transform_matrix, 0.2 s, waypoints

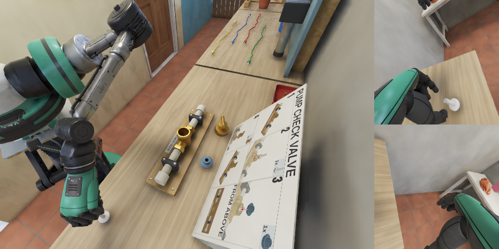R 547 -91 1047, 0 0 -100, 96 -30 0, 96, tips 15 -12 123, 21 106 124, 4 106 125, -13 107 122, -28 104 102. L 503 112 936, 1 0 -100, -79 61 -1, 24, tips 15 -20 124, 15 -74 126, 6 -43 74, -10 -40 66, -21 -39 60. Base. Camera 755 261 1396, -55 35 -76, 59 81 -5
right matrix: 0.296 0.955 -0.001 0.547 0.955 -0.296 0.000 -0.091 0.000 -0.001 -1.000 1.047; gripper: 0.096; thumb: 0.015 -0.012 0.123; index: 0.021 0.106 0.124; middle: 0.004 0.106 0.125; ring: -0.013 0.107 0.122; little: -0.028 0.104 0.102
left matrix: -0.614 -0.790 0.010 0.503 -0.790 0.614 0.000 0.112 -0.006 -0.008 -1.000 0.936; gripper: 0.024; thumb: 0.015 -0.020 0.124; index: 0.015 -0.074 0.126; middle: 0.006 -0.043 0.074; ring: -0.010 -0.040 0.066; little: -0.021 -0.039 0.060
base: 0.000 0.000 0.000

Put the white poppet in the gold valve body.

right matrix: 0.296 0.955 -0.001 0.547 0.955 -0.296 0.001 -0.091 0.000 -0.001 -1.000 1.047
left matrix: -0.613 -0.790 0.009 0.502 -0.790 0.613 0.000 0.110 -0.006 -0.007 -1.000 0.920; gripper: 0.015; thumb: 0.015 -0.025 0.124; index: 0.015 -0.067 0.126; middle: 0.006 -0.043 0.075; ring: -0.010 -0.040 0.065
